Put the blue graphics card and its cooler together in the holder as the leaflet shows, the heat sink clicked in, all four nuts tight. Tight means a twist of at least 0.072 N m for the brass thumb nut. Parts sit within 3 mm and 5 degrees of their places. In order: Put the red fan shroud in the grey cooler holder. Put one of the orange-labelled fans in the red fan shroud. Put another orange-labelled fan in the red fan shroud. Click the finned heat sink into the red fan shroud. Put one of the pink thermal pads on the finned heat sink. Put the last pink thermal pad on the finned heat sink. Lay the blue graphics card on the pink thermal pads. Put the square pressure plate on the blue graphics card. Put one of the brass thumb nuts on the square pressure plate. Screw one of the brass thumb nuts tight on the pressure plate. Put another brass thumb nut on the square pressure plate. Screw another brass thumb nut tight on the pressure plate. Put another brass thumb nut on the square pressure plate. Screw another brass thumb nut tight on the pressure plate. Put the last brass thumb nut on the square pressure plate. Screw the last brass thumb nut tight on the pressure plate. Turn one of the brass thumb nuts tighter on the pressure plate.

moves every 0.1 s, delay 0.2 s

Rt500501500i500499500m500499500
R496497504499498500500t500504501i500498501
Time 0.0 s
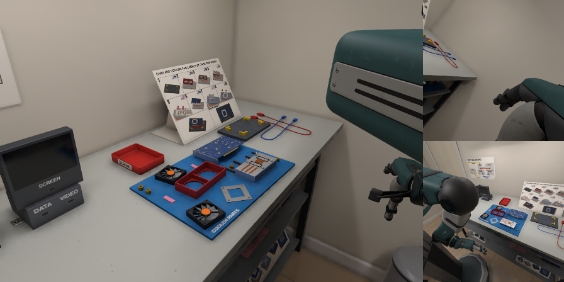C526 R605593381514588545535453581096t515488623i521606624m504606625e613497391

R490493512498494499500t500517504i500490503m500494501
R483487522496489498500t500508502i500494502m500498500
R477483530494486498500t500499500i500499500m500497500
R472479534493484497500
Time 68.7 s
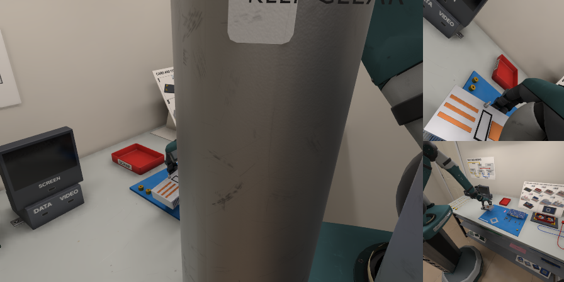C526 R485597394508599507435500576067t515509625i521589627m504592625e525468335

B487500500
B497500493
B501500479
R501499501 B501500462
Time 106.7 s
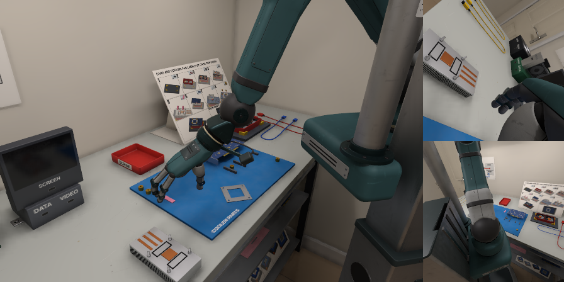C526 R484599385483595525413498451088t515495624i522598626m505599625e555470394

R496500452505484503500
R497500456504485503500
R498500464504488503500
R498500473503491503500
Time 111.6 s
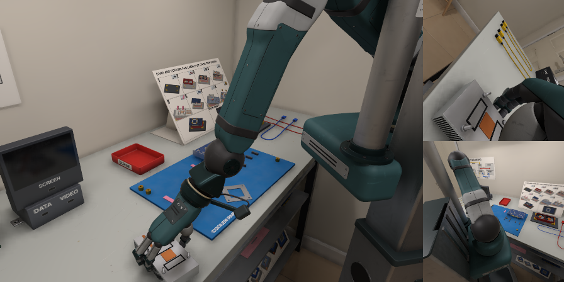C526 R480614354483596520423500437065t515507624i521587626m504587625e546484378

Ri499492500m500494500
Rt501515499
hold
Rt502523498i500486499m500491499
Rt502530496i500481499m500488499
Rt502531495i500481498
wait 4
R500491500
R500481500
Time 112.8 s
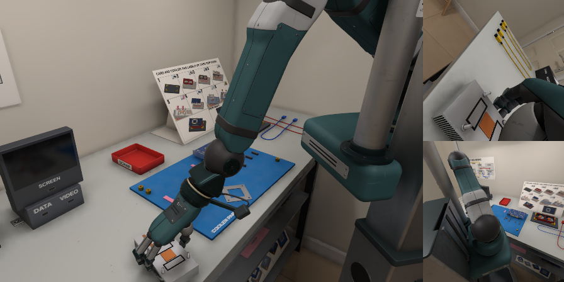C526 R480614354483596520422499437064t515508624i521586626m504587625e546484378

R500473500
R501470499
R500469499
R500471500
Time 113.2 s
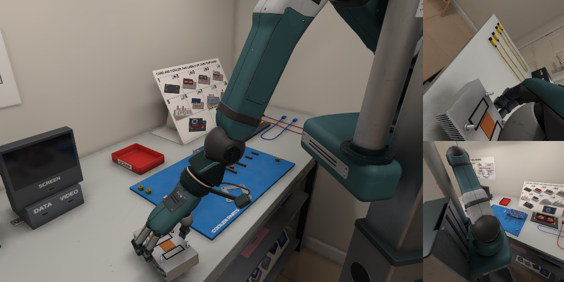C526 R480607354483596520422499437064t515508624i521587625m504587626e549480379

R500475501
R500480500
R500488500
hold
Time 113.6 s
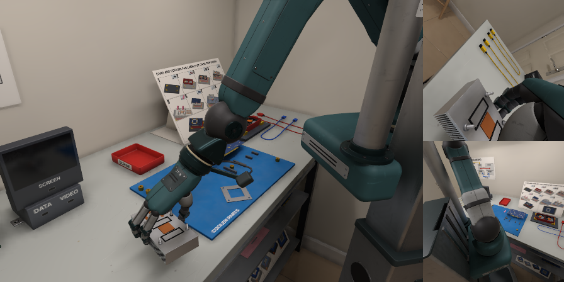C526 R480596354483597520422499437064t515508624i521587625m504587626e555472382

hold
hold
B500500498
B500500490
B500500478
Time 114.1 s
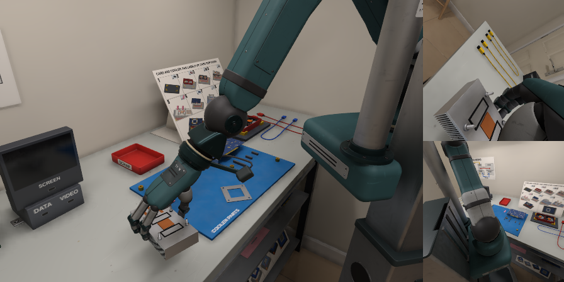C526 R480594354483597520422500437064t515508624i521587625m504587626e557471382

R500499501 B500500466
B500500456
R500499501 B500500447
B500500438
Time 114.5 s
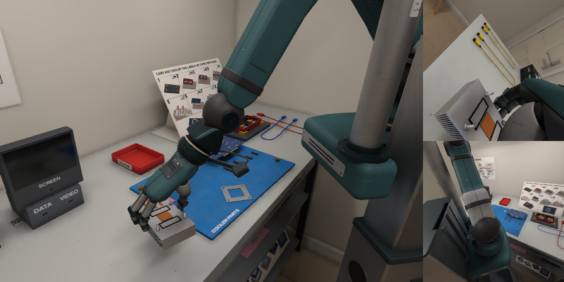C526 R479594362484597521419500441064t515508624i521587625m504587626e557471385

B500500430
R501499501500501500500 B500500424
B500500420
B500500418
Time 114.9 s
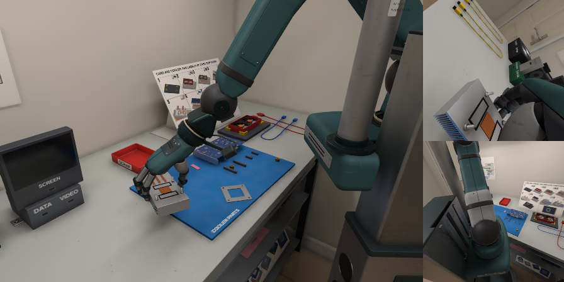C526 R476594385488597523410500456064t515508624i521587625m504587626e557471395

R500498500500500500500 B500500417
Rt501530495i499481498m501487498 B500500418
B500500420
B500500424
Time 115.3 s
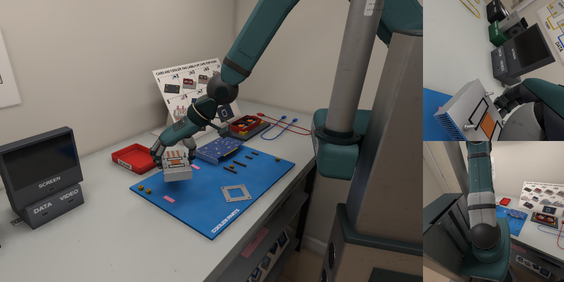C526 R480594418494597525402500479064t515508624i521587625m504587626e561471408

B500500430
B500500437
B500500445
B500500455
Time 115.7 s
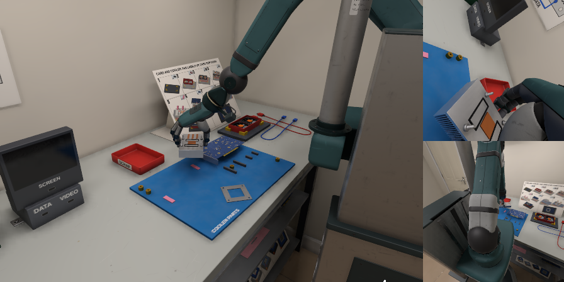C526 R489594446500597526400500501064t515508624i521586625m504587626e567471419

R500499499 B500500466
B500500476
B500500488
R500499499 B494500497
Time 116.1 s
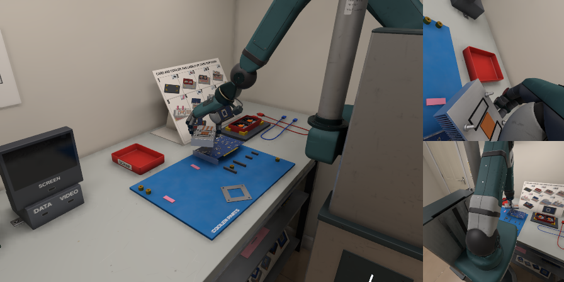C526 R499594463503597525401500514064t515508624i521586625m504587626e571471426

B481500501
B469500501
B467500500
R500499500 B477500500
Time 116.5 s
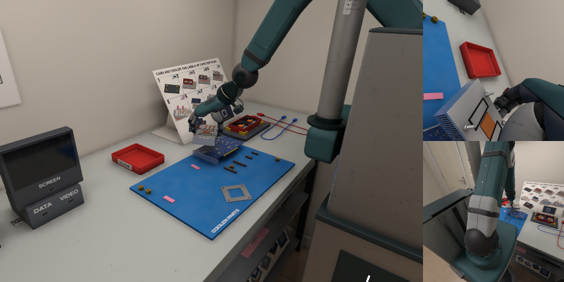C526 R499594463504597525401499516064t515508624i521586625m504587626e570471424

R502499503500500500500
hold
hold
hold
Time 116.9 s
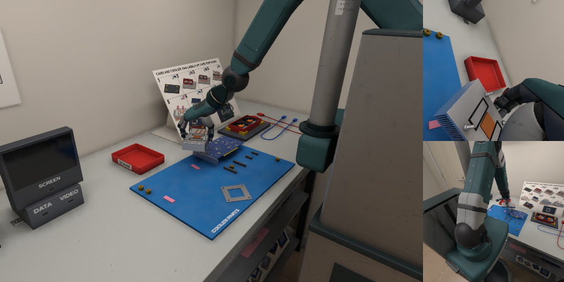C526 R492594454504597526401500516064t515508624i521586625m505587626e564471416

hold
hold
hold
hold
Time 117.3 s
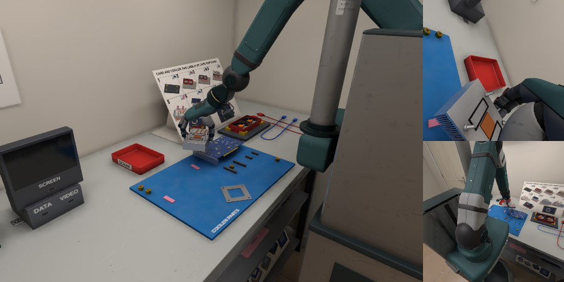C526 R492594455504597525401500516064t515508624i521586625m505587626e565471416

hold
R505499511500502500500
R510500524501504500500
R516500536501506500500
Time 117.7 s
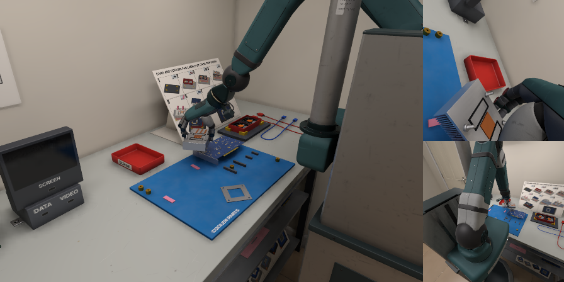C526 R492594455504597525401500516064t515508624i521586625m505587626e565471416

R519501544501508500500
R521501549502509500500
R522501551502509499500
R524500551502508499500
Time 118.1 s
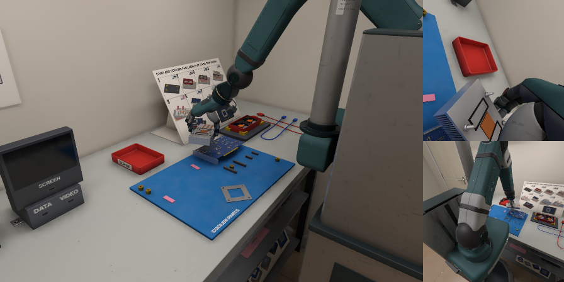C526 R498595468506596526403500525064t515508624i521586625m505587626e567472422

R527500550502508499500
R529500548502509499500
R530500548502509500500
R532500546502508499500
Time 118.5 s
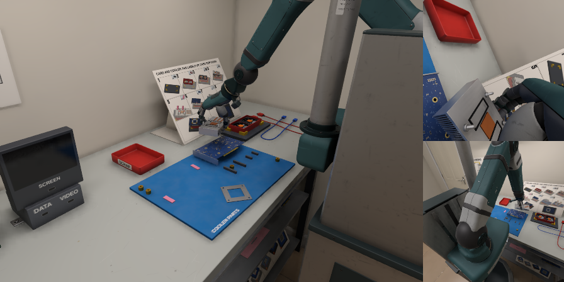C526 R507595488511596527407500536064t515508624i521586625m505587626e570475431

R535501545502508499500
R536500544502508499500
R536500542502508499500
R535500540502508499500
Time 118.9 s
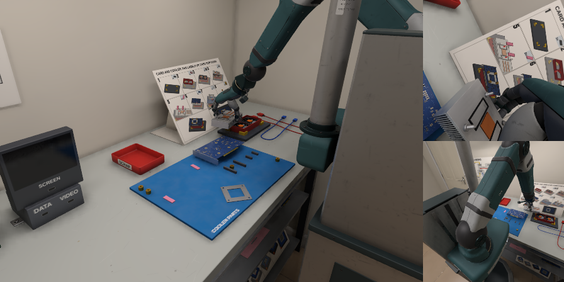C526 R520596508515595528412500547064t515508624i521586625m505587626e575477439

R533500537502507499500
R527500529501505499500
R519499522501504499500
R510499512
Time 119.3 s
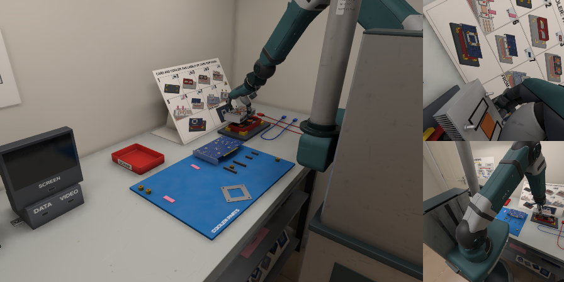C526 R534597524519594528418500557064t515508624i521586625m505587626e580480446

R505499504
hold
hold
R501506500
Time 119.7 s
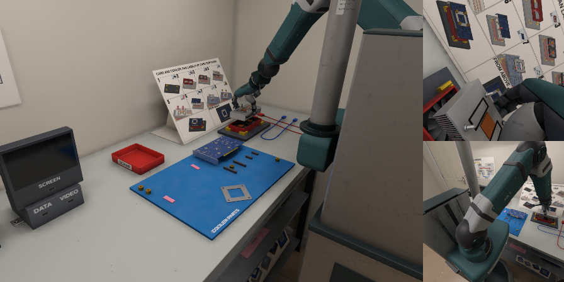C526 R539597530521594527420500559064t515508624i521586625m505587626e583482448

R501513500
R501516500
R501513500
R501507500
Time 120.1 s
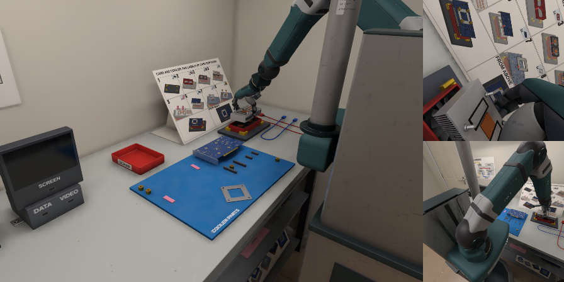C526 R539599530521594528420500559064t515508624i521586625m505587626e582483450

R500501500501500501500
hold
R500499499500500500500
hold
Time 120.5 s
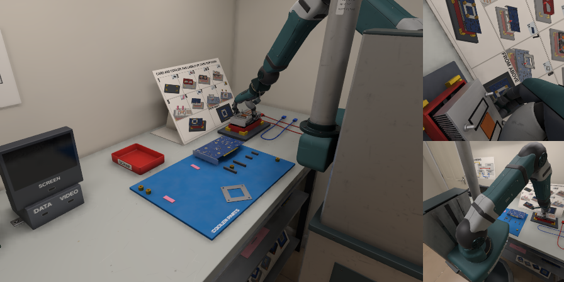C526 R539603530520594528420500560064t515508624i521586625m505587626e581486451

hold
R500502499
R500505499
R500507499
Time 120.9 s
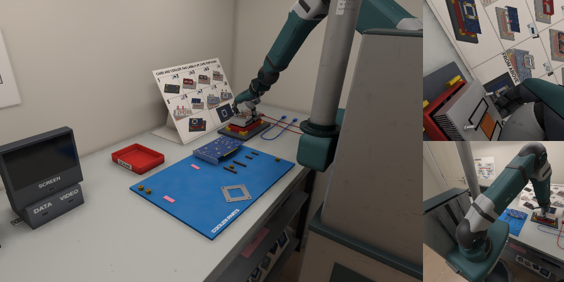C526 R539603530520594528420500560064t515508624i521586625m505587626e581486451

R500508500
R500507500
R500506500
hold
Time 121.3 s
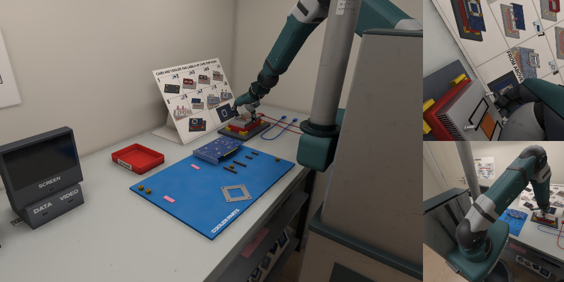C526 R539606530520594528420500560064t515507624i521586625m505587625e581488452

hold
R500505499499501500500
hold
hold
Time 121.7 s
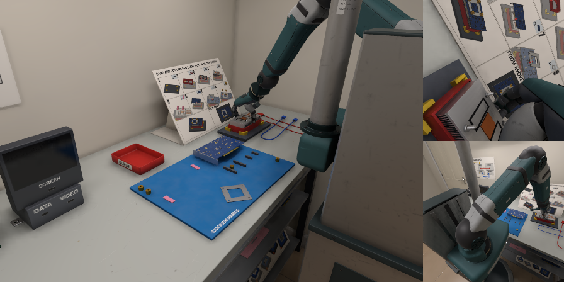C526 R539607530520594528420499560064t515507624i521586625m504586625e580488452

R500500500500500500500
Ri500482499m499489498
hold
R500500500
R500499500
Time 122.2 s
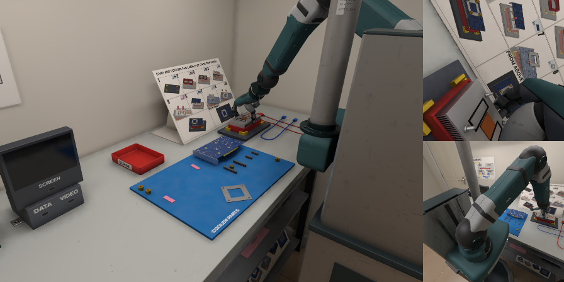C526 R539607530520594528420499560064t514507624i521586625m504586625e581488452

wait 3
Rt502530496i500483498
R501500500t501514500i500492500m500495500
Rt500499500i500501500m500501500
Rt500498500i500503500m500502500
Rt500496500i500504500m500504500
R500500500t500489500i500511500m500511500
hold
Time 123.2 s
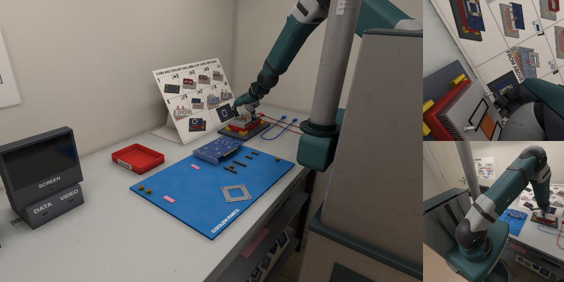C526 R539606530520594528420499560068t514505624i521588626m504588625e581488452

Rt501495500i500504500m500505500
hold
Rt501502500m501498500
hold
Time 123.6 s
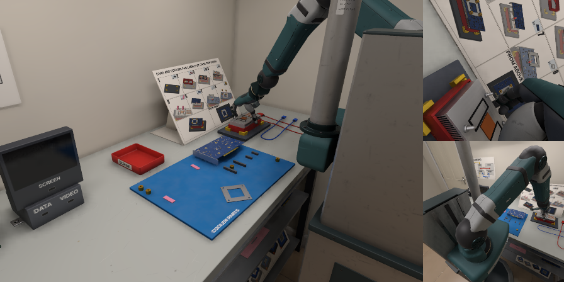C526 R539606530520594528420499560086t515496624i521596626m503598626e581488452

Rt500501500
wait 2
R501495499
R501488499
R501479499
R500472500
R500472500
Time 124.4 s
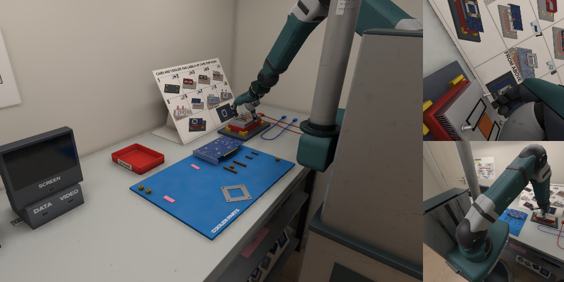C526 R539604530520594528420499560084t515497624i521596626m504596626e581486451

R500476500
R500484500
hold
hold
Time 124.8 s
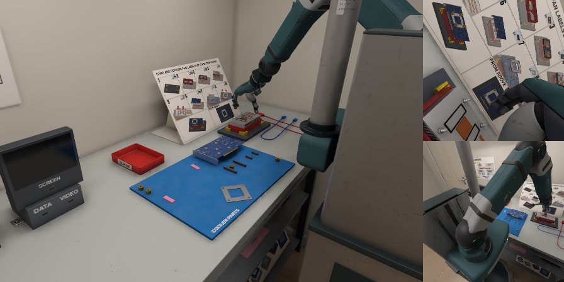C526 R539594530520594528420499560084t515497624i521596626m504596626e583480447

hold
Ri499501500m500498500
Rt500497500i498504500m500483496
Rt500494500i496507499m500463482
Rt500492499i495507498m501453460
